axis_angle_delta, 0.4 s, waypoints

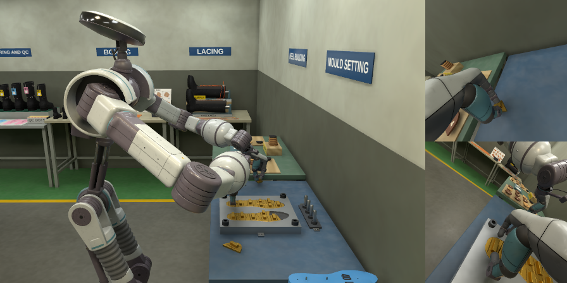R 502 58 868, 1 2 -100, 0 100 2, 28, tips 25 25 133, 25 91 135, 9 55 85. L 655 368 863, 0 1 -100, -73 -68 -1, 0, tips 21 -43 153, 25 -70 155, 9 -55 79. Base. Camera 439 -1426 1547, -2 97 -26, 100 1 -1

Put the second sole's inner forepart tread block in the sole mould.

right position: -0.1 -7.9 1.1; rotation: -0.03 0.04 1.00 10.5; gripper: 2.6; thumb: -0.1 0.1 0.0; index: 0.0 0.0 0.1; middle: 0.0 -0.1 0.8
left position: 0.5 -10.6 4.4; rotation: 0.35 0.05 -0.94 10.1; thumb: 0.1 -1.1 -0.4; index: 0.2 1.3 -0.4; middle: 0.0 0.0 0.0
base: 0.0 0.0 0.0
